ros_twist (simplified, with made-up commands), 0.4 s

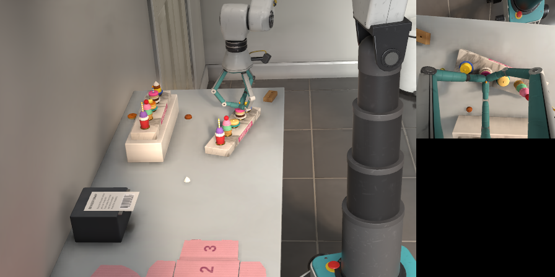R 291 -314 36, 0 0 -100, 66 75 0, 0, tips 0 -6 167, 6 3 167, -6 3 166. Base. Camera 589 1445 964, -10 -87 -49, -99 15 -8

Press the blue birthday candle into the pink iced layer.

twist: {linear: {x: 0.001, y: -0.001, z: 0.008}, angular: {x: 0.00, y: 0.00, z: 0.00}}
gripper: {position: 0.004}
thumb: {thumb_x: 0.000, thumb_y: -0.010, thumb_z: 0.002}
index: {index_x: 0.009, index_y: 0.004, index_z: 0.001}
middle: {middle_x: -0.009, middle_y: 0.006, middle_z: 0.003}
cmd_vel: {linear: {x: 0.000, y: 0.000}, angular: {z: 0.000}}
